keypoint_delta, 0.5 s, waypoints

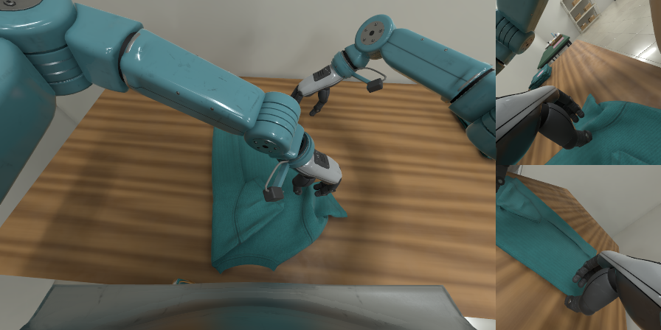R 171 390 429, 3 100 3, -100 3 5, 28, tips 15 25 124, 21 68 125, 4 69 125. L 138 390 174, -1 100 0, -100 -1 -2, 28, tips 15 -25 125, 21 -68 125, 4 -69 125. Base. Head 0 58. Camera 464, 0 85 53, 100 0 0

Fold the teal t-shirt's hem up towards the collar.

R458526542498501501489498502t500500500i500500500m500500500 L571525493496499503505499501t500501500i500500500m500500500 B500500500
